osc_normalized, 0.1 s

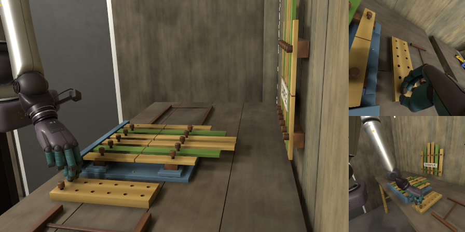R 393 -204 40, 0 0 -100, 85 -52 0, 16, tips 15 31 124, 24 62 125, 6 62 126, -10 40 66, -21 39 60. Base. Camera 837 -834 362, -25 93 -26, 97 25 -5

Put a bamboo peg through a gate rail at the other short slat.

[0.000, 0.000, 0.000, 0.000, 0.000, 0.000, 0.82, 0.001, 0.014, 0.000, 0.000, -0.022, 0.001, 0.000, -0.020, 0.001, 0.000, 0.000, 0.000, 0.000, 0.000, 0.000, 0.000, 0.000, 0.000]
